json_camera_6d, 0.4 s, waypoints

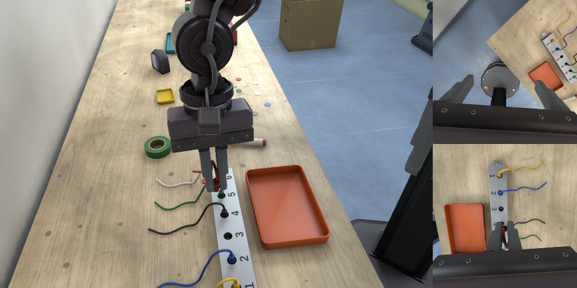R -1 56 498, 8 86 50, -99 15 -9, 9. L 219 34 252, 5 76 64, -78 -38 50, 110. Camera 512, -4 -76 -64
{"right": {"position": [-0.001, 0.056, 0.498], "rotation": [0.149, 0.486, -0.861, -0.985, 0.146, -0.089], "gripper": 0.009}, "left": {"position": [0.219, 0.034, 0.252], "rotation": [-0.625, 0.526, -0.577, -0.779, -0.376, 0.501], "gripper": 0.110}}

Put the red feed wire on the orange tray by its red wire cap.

{"right": {"position": [0.124, 0.046, 0.512], "rotation": [-0.030, 0.511, -0.859, -0.993, 0.086, 0.086], "gripper": 0.000}, "left": {"position": [0.219, 0.034, 0.252], "rotation": [-0.625, 0.525, -0.578, -0.779, -0.376, 0.501], "gripper": 0.110}}
